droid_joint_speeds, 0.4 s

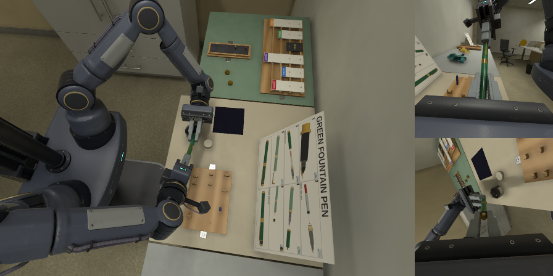R joints -22 33 -16 104 58 54 165, 452 26 227, 0 82 -57, -29 -55 -78, 13. L joints 27 51 3 97 57 83 30, 453 130 165, 1 -100 0, -100 -1 0, 13. Torso joints 528. Base. Camera 575 -185 895, -9 40 -91, 99 14 -4

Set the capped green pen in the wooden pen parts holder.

[0.00, 0.00, 0.00, 0.00, 0.00, 0.00, 0.00, 0.92, -0.02, -0.02, 0.01, 0.03, 0.02, -0.02, 0.00, 0.79, 0.000, 0.000, 0.000, 0.000]
